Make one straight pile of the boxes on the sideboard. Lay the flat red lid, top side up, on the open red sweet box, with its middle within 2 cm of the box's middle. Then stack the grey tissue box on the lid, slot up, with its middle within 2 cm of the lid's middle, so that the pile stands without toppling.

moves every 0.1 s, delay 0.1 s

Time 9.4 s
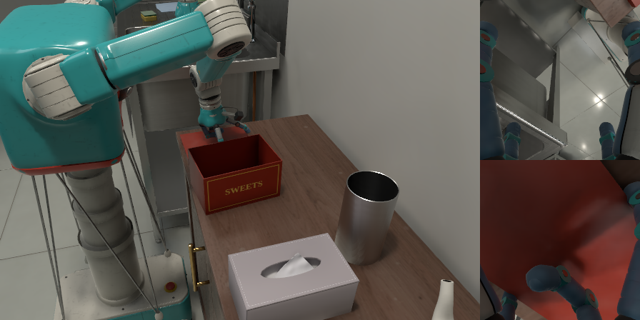C535 R478655491510599503405510471066t500403606i572500621m500483579r425500620e487555436 L458595542501600500526500404126t500573623i573500623m500427623r427500623e425558604

R500471498
R500458495499499500500
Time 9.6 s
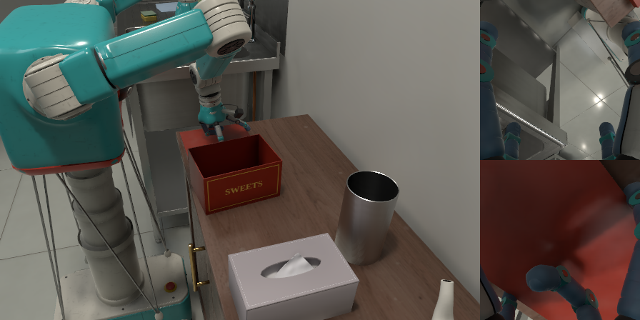C535 R478649491510599503405511471066t500403606i572500621m500483579r425500620e487551433 L458595542501600500526500404126t500573623i573500623m500427623r427500623e425558604

R501450491498498501500
R503449484498498501500e494468472
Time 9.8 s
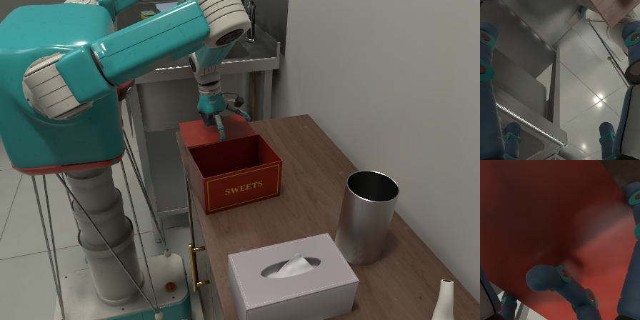C535 R479638489510600502405510469066t500403606i572500621m500483579r425500620e486544429 L458595542501600500526500404126t500573623i573500623m500427623r427500623e425558604

R506453476499498500500e493470467
R509461466499498500500
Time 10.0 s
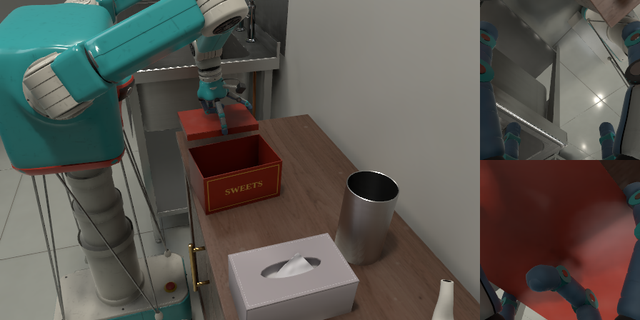C535 R480630485510600501406510468066t500403606i572500621m500483579r425500620e485541426 L458595542501600500526500404126t500573623i573500623m500427623r427500623e425558604

R511470458498498501500
R513482453498498501500
